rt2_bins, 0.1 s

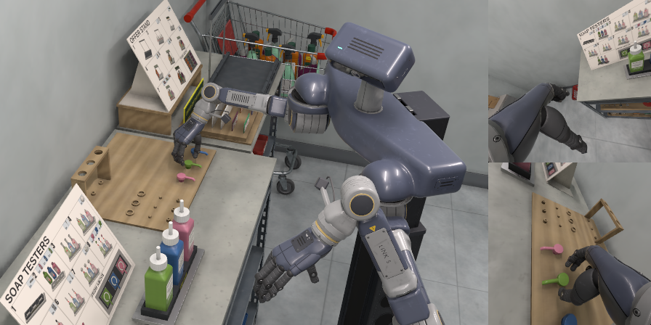R 332 -578 50, 1 0 -100, 90 43 1, 44, tips 15 17 124, 24 77 125, 6 75 126, -10 40 66, -22 39 59. L 349 350 381, 0 0 -100, -100 0 0, 96, tips 15 12 123, 21 -106 124, 4 -106 125, -13 -107 122, -28 -104 102. Base. Camera 745 1159 1286, -27 -77 -57, -95 29 6

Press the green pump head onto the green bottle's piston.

0 128 128 124 128 128 128 159 128 129 128 128 126 128 128 126 128 128 128 128 128 128 128 128 128 128 128 128 128 0 128 128 128 128 128 128 128 128 128 128 128 128 128 128 128 128 128 128
